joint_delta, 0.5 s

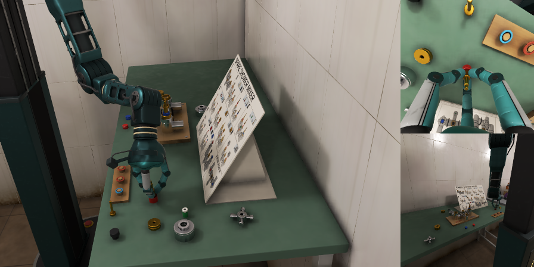R joints 48 21 78 -28 -70 -133, 356 -383 888, 0 0 -100, 4 100 0, 9, tips 0 -13 152, 10 6 152, -11 6 152. Torso joints 786. Base. Camera 519 -1222 1544, -3 86 -50, 100 0 -5

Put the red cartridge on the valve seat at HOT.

R453440698512377440491t500508496i488493492m511493493 B500500500
